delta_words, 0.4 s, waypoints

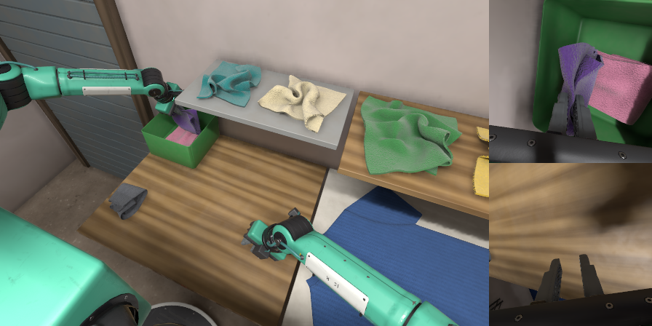R 9 726 318, -46 85 25, 76 53 -39, 25. L -262 649 845, 20 88 43, -35 48 -81, 9. Base. Camera 808, -1 75 66, 100 1 0

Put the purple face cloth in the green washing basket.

R right 0 L left 18 down 37 near 39 tipnear 9 tipleft 4 close 3 B500500500
